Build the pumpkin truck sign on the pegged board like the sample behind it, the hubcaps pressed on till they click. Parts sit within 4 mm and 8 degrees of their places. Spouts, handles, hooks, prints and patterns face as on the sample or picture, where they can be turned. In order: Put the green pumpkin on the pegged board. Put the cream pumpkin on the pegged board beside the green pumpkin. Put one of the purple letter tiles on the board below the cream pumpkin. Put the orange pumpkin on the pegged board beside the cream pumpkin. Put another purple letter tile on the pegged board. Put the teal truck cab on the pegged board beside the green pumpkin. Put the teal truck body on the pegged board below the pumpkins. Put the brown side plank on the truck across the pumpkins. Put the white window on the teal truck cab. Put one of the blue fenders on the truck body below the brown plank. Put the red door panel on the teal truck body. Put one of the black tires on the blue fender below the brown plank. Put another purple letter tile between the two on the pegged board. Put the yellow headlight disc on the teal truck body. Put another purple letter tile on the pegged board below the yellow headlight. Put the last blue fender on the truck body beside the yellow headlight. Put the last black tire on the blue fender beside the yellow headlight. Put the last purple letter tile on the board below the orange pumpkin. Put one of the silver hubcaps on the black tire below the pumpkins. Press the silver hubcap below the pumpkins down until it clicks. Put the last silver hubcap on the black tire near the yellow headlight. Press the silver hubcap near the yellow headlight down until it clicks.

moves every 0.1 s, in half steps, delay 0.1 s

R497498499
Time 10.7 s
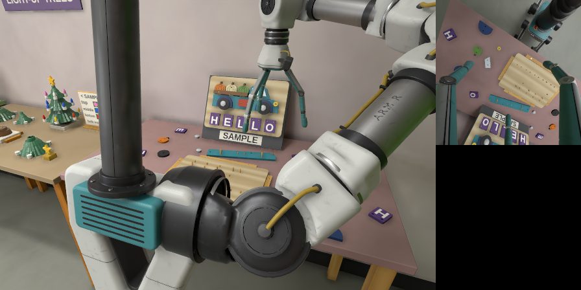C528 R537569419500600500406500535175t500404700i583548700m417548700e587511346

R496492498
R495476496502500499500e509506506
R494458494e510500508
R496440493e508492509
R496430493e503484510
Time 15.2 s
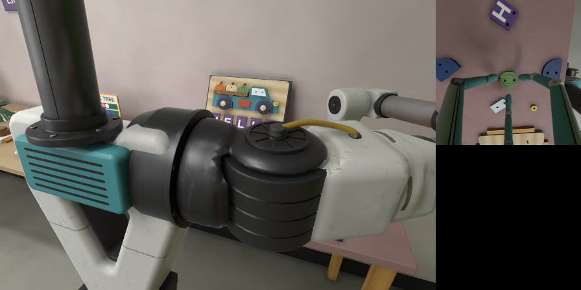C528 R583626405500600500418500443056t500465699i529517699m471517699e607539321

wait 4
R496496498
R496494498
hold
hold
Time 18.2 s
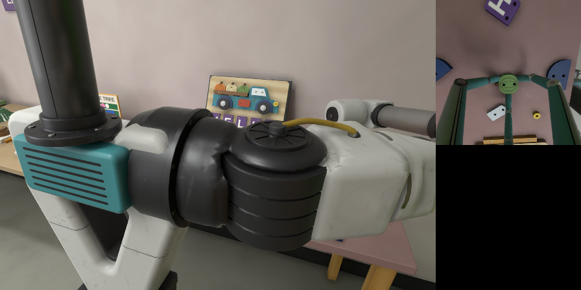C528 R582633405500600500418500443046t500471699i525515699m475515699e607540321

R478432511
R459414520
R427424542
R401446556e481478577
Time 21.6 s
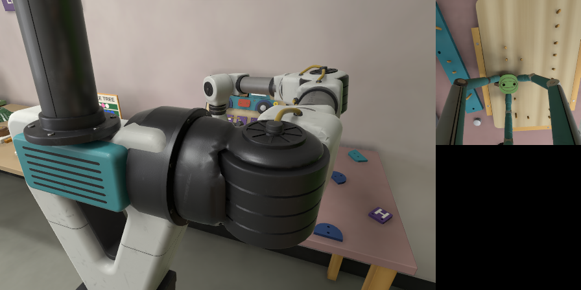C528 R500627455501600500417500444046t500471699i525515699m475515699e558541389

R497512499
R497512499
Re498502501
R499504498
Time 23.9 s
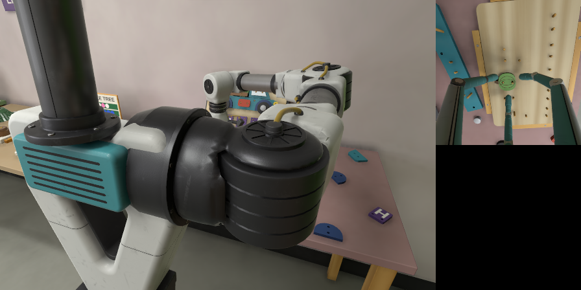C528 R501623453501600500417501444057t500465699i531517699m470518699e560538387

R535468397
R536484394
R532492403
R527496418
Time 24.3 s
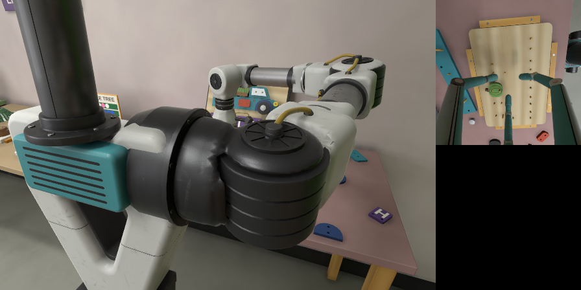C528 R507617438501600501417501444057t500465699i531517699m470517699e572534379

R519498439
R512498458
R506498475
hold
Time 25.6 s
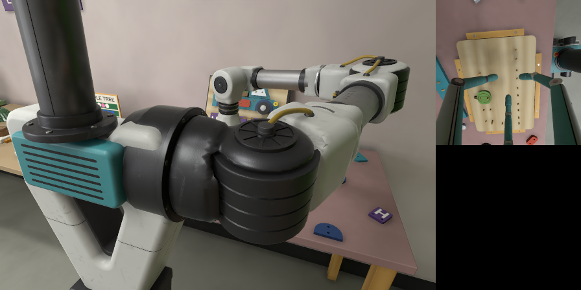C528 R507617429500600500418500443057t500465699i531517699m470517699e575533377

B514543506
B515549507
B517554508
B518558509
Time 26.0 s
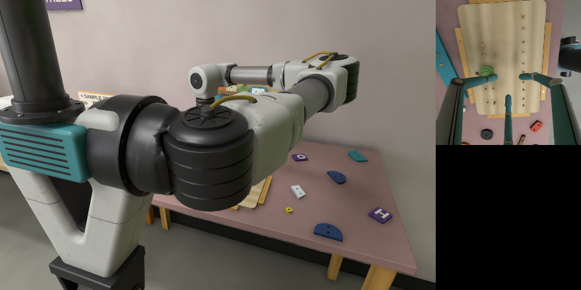C528 R488617442500600500419500442057t500465699i531517699m470517699e558533391

B519562509
B520565509
B521567509
B521567510
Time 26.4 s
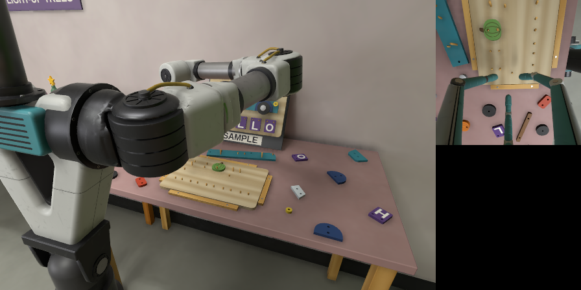C528 R462617460501600500420501440057t500465699i531517699m470517699e534533411

B521567510
B521566509
B520565509
B519562509
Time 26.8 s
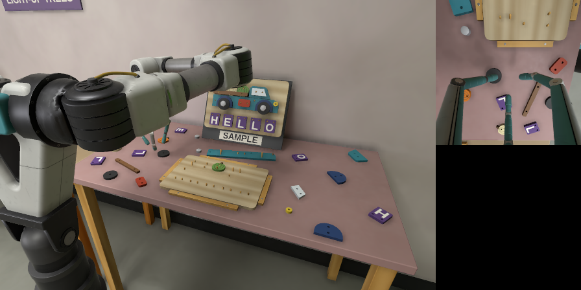C528 R434617479501600500422501437057t500465699i531517699m470517699e507533431

B518559509
B517554508
B515549507
B514543506
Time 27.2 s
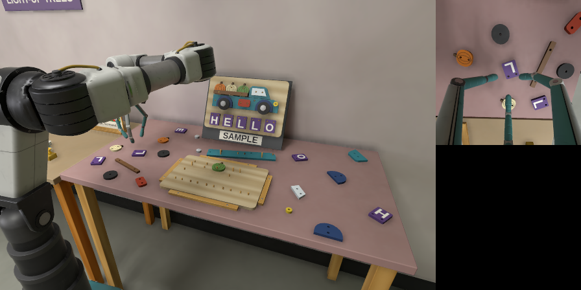C528 R408617495501600500424501435057t500465699i531517699m470517699e483533448

B512537505
B509529504
B507522503
B505515502
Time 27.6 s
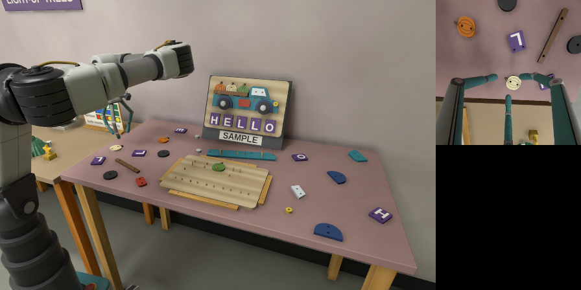C528 R391617505501600500425501434057t500465699i531517699m470517699e467533459

B502507501
hold
hold
hold
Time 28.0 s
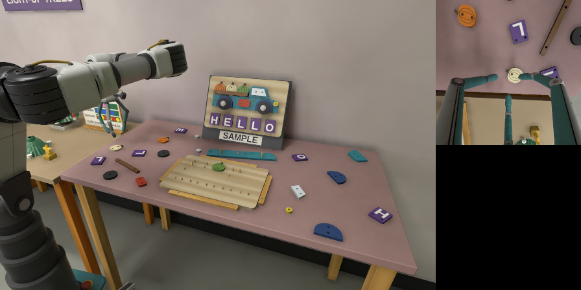C528 R387617507501600500425501434057t500465699i531517699m470517699e463533462

hold
hold
hold
hold
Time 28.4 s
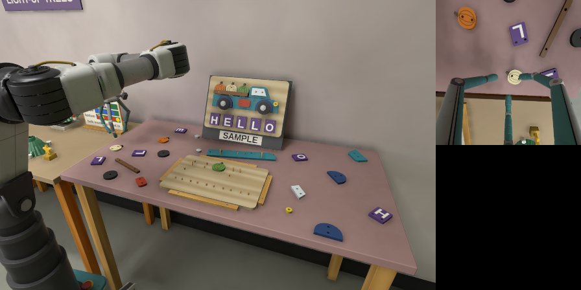C528 R388617507500600500425500434057t500465699i531517699m470517699e463533462

hold
hold
R497498495500506500500
R495500491500514500500
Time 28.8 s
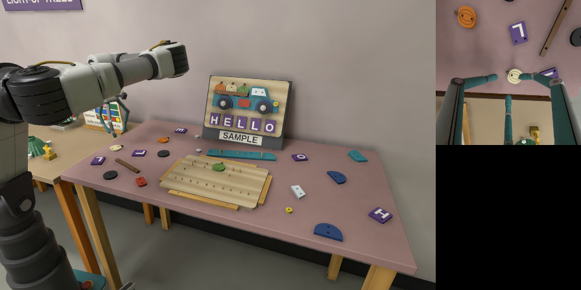C528 R387617507501600500425501434057t500465699i531517699m470517699e463533462

R492504484500526500500
R489508478500536500500
R490514476500544500500
R489520478500546500500
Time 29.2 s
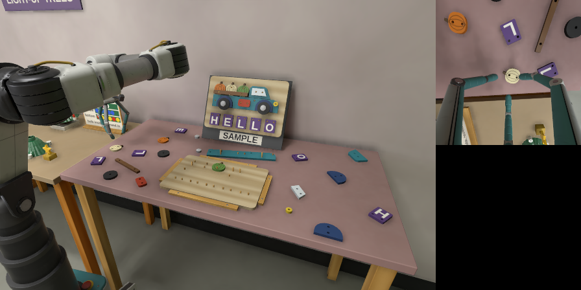C528 R386618505500600500416500445057t500465699i531517699m470517699e463534462

R491526482500544500500
R494530487500536500500
R495534491500524500500
R496534493
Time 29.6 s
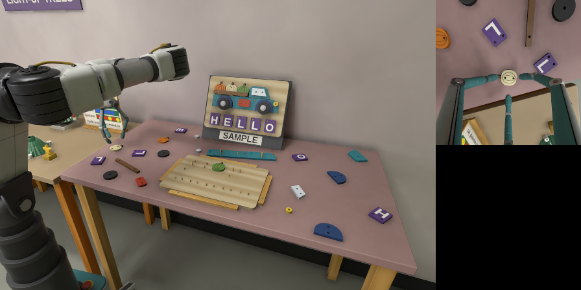C528 R386622502500600500406500466057t500465699i531517699m470517699e463536462

R497528495
R498518497500502500500
hold
R497502499
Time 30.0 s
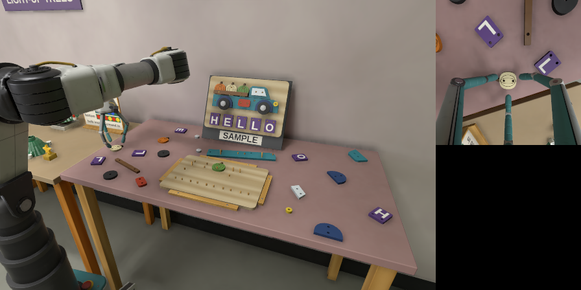C528 R385627501500600500405500469057t500465699i531517699m470517699e463538462

hold
hold
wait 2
R497510499
R498522501
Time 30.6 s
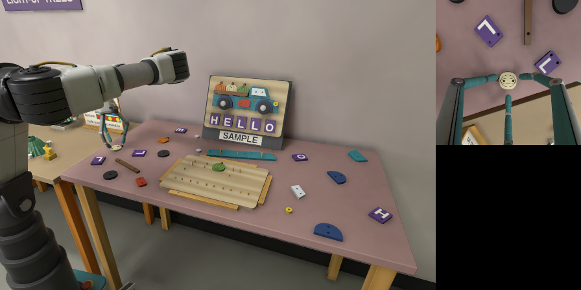C528 R385627502500600500405500470057t500465699i531517699m470517699e463539462

R498530501
R497530499
R497524499
R497516499
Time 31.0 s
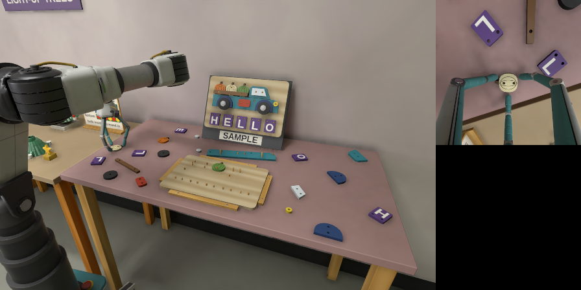C528 R385631502500600500405500469057t500465699i531517699m470517699e463541462

hold
hold
hold
Rt500505500i496498500m504498500
Rt500511500i491495500m509495500
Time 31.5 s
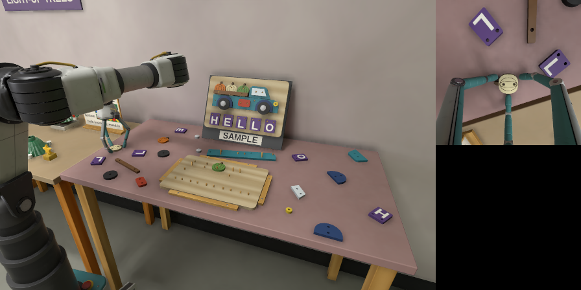C528 R385633502500600500405500470057t500465699i531517699m470517699e462542463

Rt500512500i490495500m509495500
Rt500501500i499500500m501499500
Rt500503498i493496498m506496498
Rt500504498m507496498
Rt500507498i491495498m509495498
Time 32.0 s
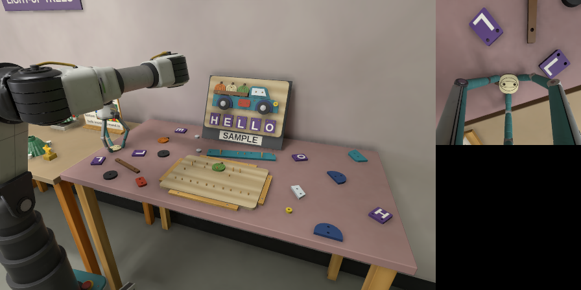C528 R385633502500600500405500470047t500471699i527515699m474515699e462542463

Rt500507499
hold
hold
R499482498m508496498
R502460496
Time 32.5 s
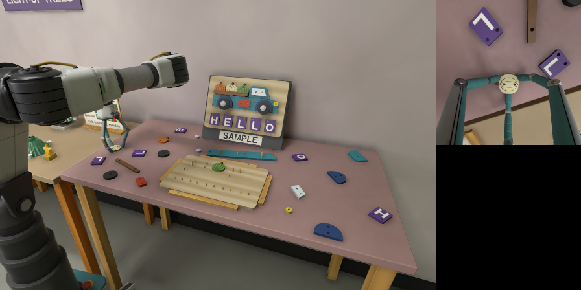C528 R385633502500600500405500470046t500472699i526515699m475514699e462542462

R519430489500496500500e525460480
R543412478500492500500
R577424465500488500500
R605446453500486500500
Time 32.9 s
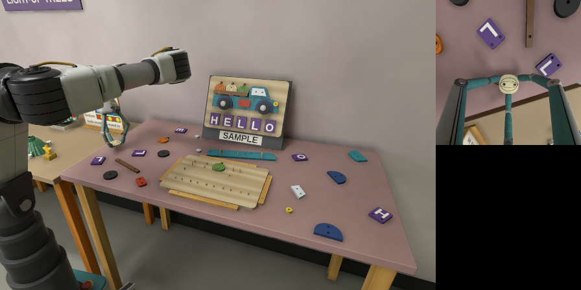C528 R388625501500600500405500468046t500472699i526515699m475515699e465537460

R624472446500486500500
R632486441500486500500
R636494438499486498500e587500374
R637496440499486498500e581500367
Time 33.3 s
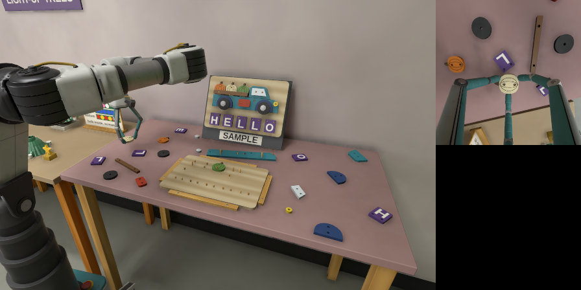C528 R406618493500600501408500461046t500472699i526515699m475515699e480534444

R635498441499486498500
R634498440499484498500
R636498438499484498500
R636498438499484498500i492494498m509497498
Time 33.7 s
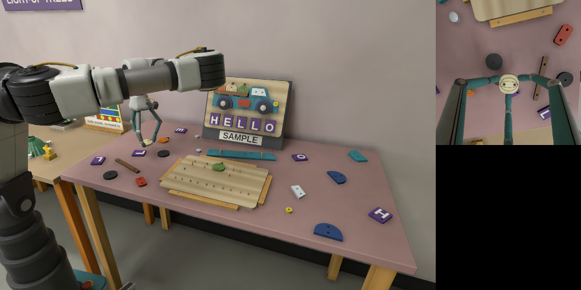C528 R429618484500600500411500453046t500472699i526515699m475515699e493535423

R636498438500486500500
R636498438500486500500
R637498440499486498500
R635496441499486498500
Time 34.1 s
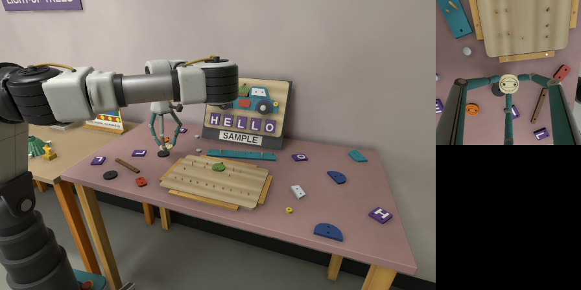C528 R451618475499600500416500446046t500472699i527515699m475515699e499537400

R635498441499486498500
R632502441499486498500i491496498m508495498
R621516445499488498500
R603532454499490498500
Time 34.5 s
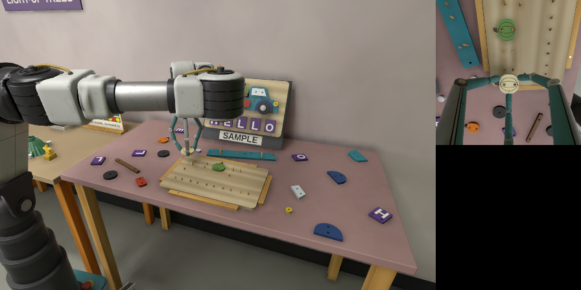C528 R473618465500600500420500440046t500472699i527515699m475515699e500539381

R570540469
R538542482
R515532491
R502520496502500499500
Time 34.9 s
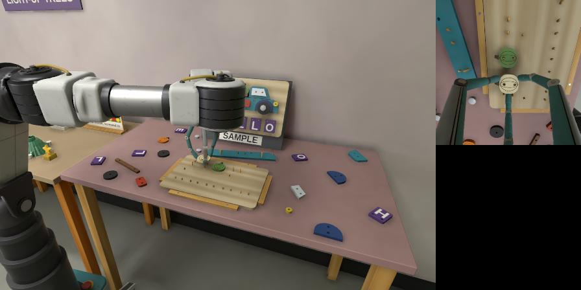C528 R487624460500600499423499436046t500472699i526515699m475515699e499540372

R499510498
hold
hold
hold
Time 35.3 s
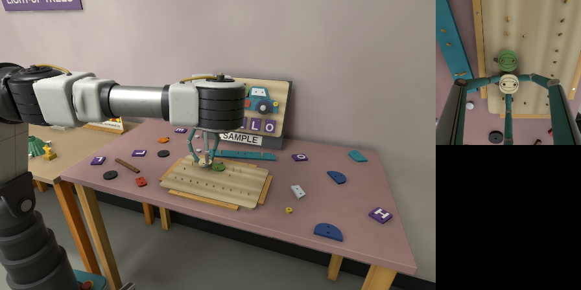C528 R488627459500600500423500436046t500472699i526515699m475515699e499541372

hold
R498498501
R501498502500498500500
R502500503
R501502502
R498506501
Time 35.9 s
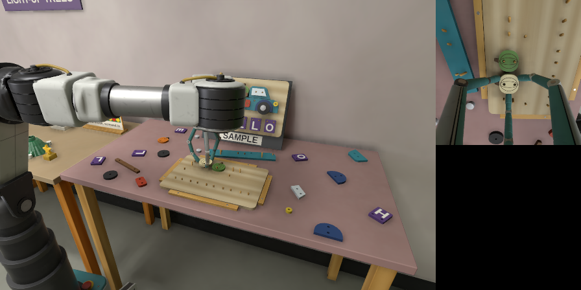C528 R488627460500600500423500436046t500472699i526515699m475515699e499541372

R497508499
R497508499
R499510498
hold
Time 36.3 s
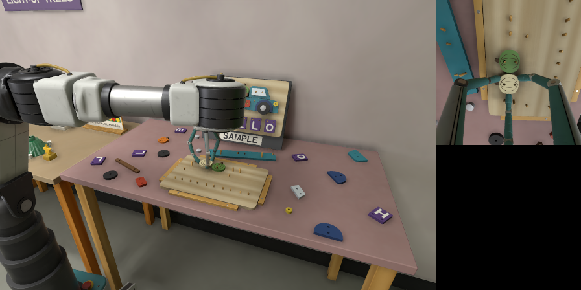C528 R488629460500600500423500436046t500472699i526515699m475515699e499541373

R496504498
hold
hold
Rt500505499i491495498m509496498
hold
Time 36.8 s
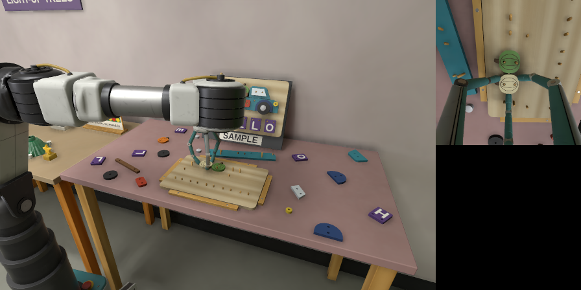C528 R488630460500600500423500436046t500472699i526515699m475515699e499541373

hold
R499498498t500503499i496497499m505498499
R499496498t500501500i500500501m500499500
Rt500499500i501501500m499500500
Rt500498500i501501500m499501500
Rt500498500i502501500m498501500
Rt500497500i502501500m498501500
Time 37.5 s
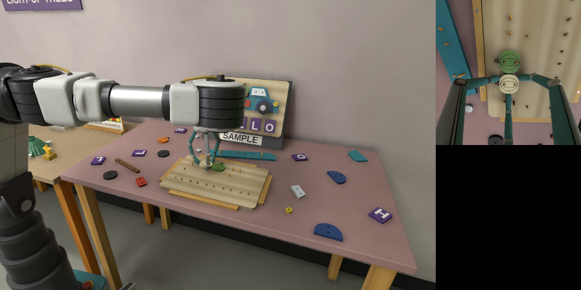C528 R488630460500600500423500436049t500470699i528516699m473516699e499541373

Rt500494500i504502500m496502500
hold
Ri501501500
R497494499
